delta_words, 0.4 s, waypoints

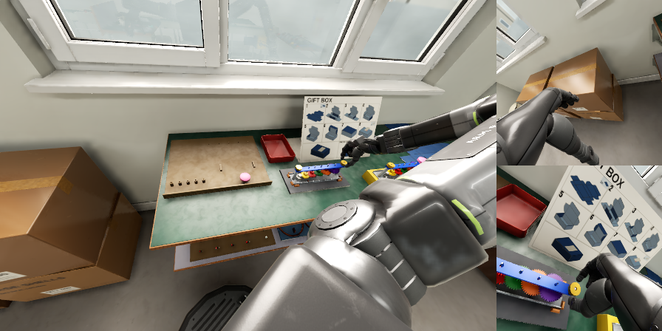R 458 454 489, 0 100 0, -1 0 100, 17, tips 15 24 124, 16 69 125, 6 43 73, -10 41 65, -22 40 58. L -447 310 16, 0 100 0, 71 0 -70, 96, tips 15 12 123, 21 -106 124, 4 -106 125, -13 -107 122, -28 -104 102. Base. Head -46 41. Camera 559, 7 73 68, 99 -10 0

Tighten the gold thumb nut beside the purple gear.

R down 1 away 1 ccw 52t500500500i500500500m500501501r500499501l501500501 L away 1 tipaway 0 B500500500
